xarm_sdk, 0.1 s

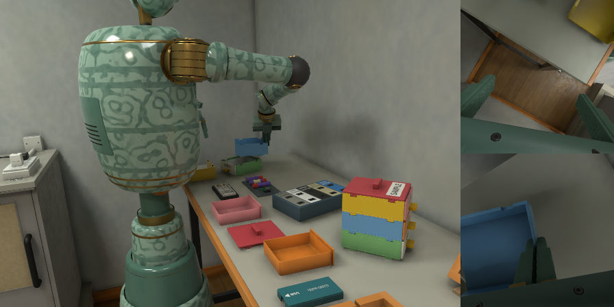R 508 -13 118, 24 31 -92, 79 -61 0, 2. L 373 322 115, 0 -34 -94, -100 3 -1, 110. Base. Camera -464 -1064 454, 58 78 -25, 79 -61 -6
right.set_servo_cartesian([507.6, -13.3, 117.5, -179.9, -23.4, 52.2])
right.set_gripper_position(17)
left.set_servo_cartesian([372.7, 321.6, 115.0, -179.4, -19.8, -91.8])
left.set_gripper_position(850)
base.move(0.0, 0.0, 0.0)

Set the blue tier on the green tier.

right.set_servo_cartesian([496.9, -5.2, 118.0, -179.6, -23.8, 60.6])
right.set_gripper_position(0)
